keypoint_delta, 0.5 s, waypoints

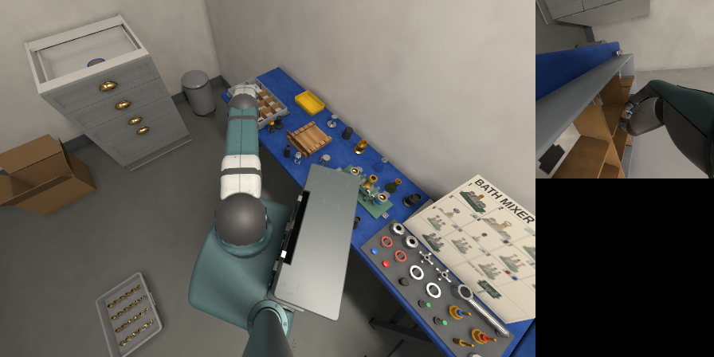R -76 821 952, 44 76 48, -64 -11 76, 0, tips 15 40 123, 21 54 126, 4 55 125. Base. Head -71 62. Camera 856, 0 88 47, 100 0 0

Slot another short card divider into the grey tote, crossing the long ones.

R500501501514502483486498516t500491500i500513500m500513499 B500500500 E501500
